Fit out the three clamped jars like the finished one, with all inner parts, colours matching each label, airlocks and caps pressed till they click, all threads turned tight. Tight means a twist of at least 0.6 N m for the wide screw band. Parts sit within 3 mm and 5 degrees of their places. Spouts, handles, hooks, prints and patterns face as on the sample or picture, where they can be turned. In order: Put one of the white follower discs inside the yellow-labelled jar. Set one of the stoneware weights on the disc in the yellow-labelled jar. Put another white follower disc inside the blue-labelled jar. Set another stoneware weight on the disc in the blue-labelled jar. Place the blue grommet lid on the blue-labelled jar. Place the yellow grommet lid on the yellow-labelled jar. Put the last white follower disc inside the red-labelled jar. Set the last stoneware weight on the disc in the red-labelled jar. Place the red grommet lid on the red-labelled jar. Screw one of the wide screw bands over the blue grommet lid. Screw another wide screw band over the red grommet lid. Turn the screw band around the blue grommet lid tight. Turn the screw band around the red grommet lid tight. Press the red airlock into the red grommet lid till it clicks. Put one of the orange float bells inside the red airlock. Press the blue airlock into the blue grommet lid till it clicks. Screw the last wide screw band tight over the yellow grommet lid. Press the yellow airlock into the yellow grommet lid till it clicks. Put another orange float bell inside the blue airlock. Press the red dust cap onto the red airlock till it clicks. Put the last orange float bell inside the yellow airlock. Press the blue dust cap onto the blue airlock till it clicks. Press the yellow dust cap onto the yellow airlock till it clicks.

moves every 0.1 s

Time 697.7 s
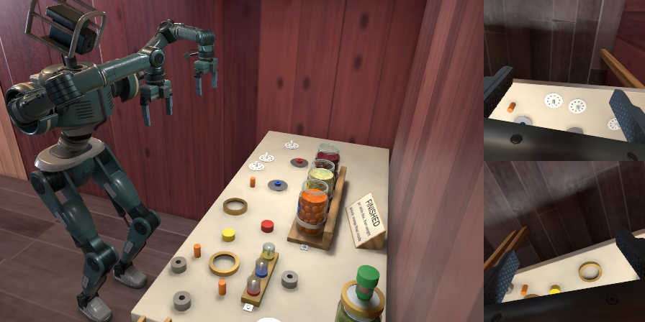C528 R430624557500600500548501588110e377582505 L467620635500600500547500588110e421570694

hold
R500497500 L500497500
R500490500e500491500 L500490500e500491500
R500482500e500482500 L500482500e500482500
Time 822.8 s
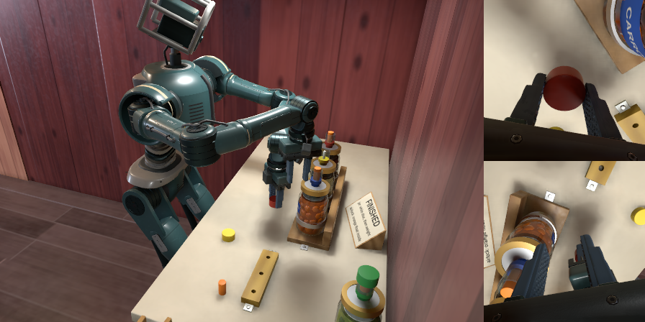C528 R542642478501600501403501476037e479594442 L534674508500600500533499406042e543615581

R465529469 L524456525
R465530469499500501500e460509479 L526459527
R465530469 L527461528
R466530470 L528462529
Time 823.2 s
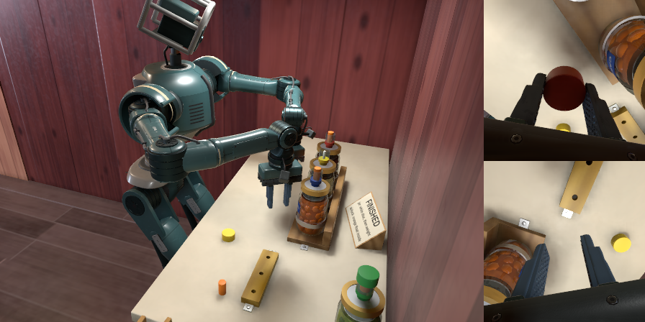C528 R527655465500600500403500476037e462599432 L545657520500600500533500406042e548606594

R466530470 L528462529
R466529469 L528463529
R465530468 L529463530e503478528
R466530469 L530466531e502482526
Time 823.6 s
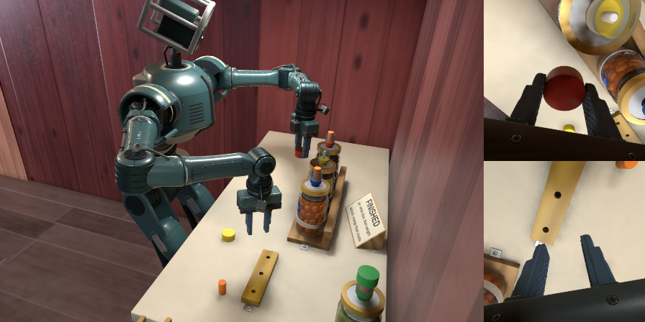C528 R513667451500600500403500476037e444603428 L557641533500600500533500406042e550598606

R466530469 L532469533e501487525
R466529470 L535478536e500492526
R466529470 L537486538e499495527
R469527472 L537493539e498497527
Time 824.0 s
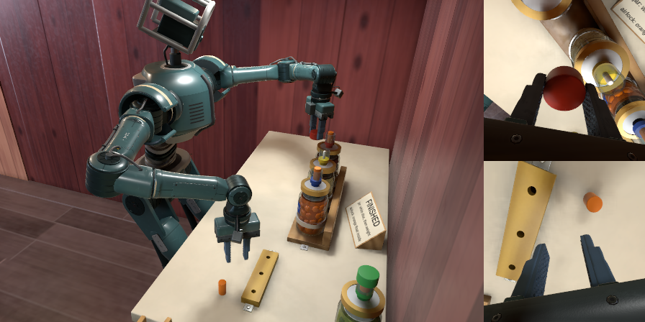C528 R498680438500600500403500476037e428605427 L571632549500600500533500406042e550594618

R472524475 L538496540e497496526
R479518482 L535498537e497498521
R487512487 L531499533
R494507494 L524500525
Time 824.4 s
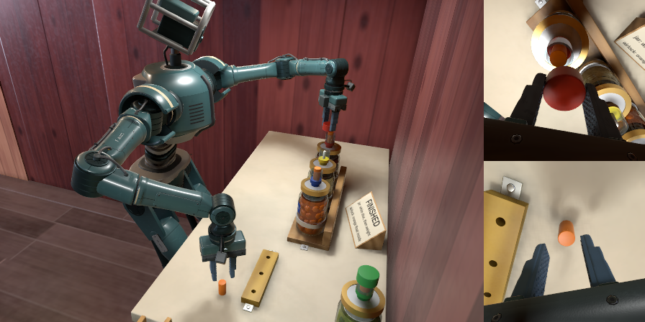C528 R490687431500600500403500476037e420605428 L585631564499600500533500406042e548593627

R498502498 L516502517
L508502508
hold
hold
hold
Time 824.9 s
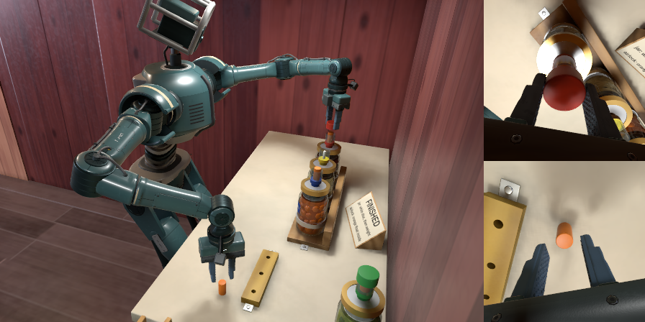C528 R490687431500600500403500476037e420605428 L588632567500600500533500406042e548594629

R500508500 L499508499
R500514500 L499516499
R500514500500501500500 L500516500501500500500
R501508500 L500511500
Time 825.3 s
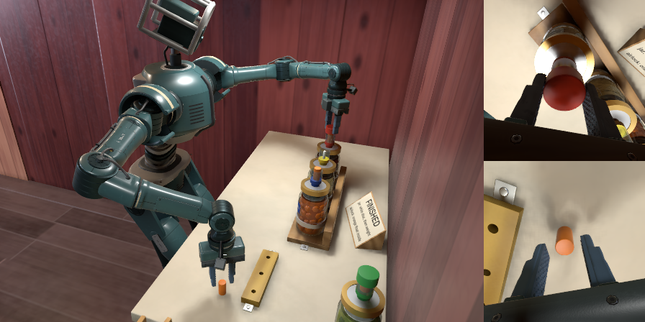C528 R490691431500600500403500477037e421606428 L588637567500600500533500406042e548596630

R500504500 L499508500
L500508500
hold
L500503500
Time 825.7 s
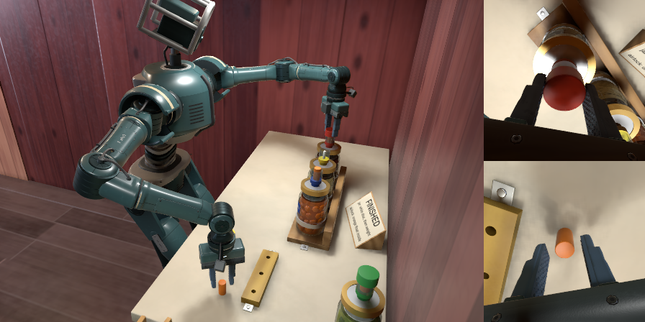C528 R490692431500600500403500477037e422607428 L588639567500600500533500406042e548597630

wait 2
L500508500
L500513500
L500518500
L500522500
